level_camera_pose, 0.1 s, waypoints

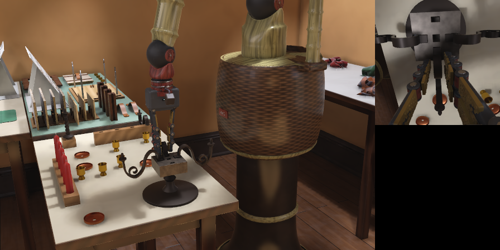R -86 478 1224, -2 100 -1, -93 -2 -36, 25. Base. Camera 1378, -1 32 95, 100 3 0
R479620556498600499407498464025 B500500500

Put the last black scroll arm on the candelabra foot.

R479610556499600499407498464025 B501500500
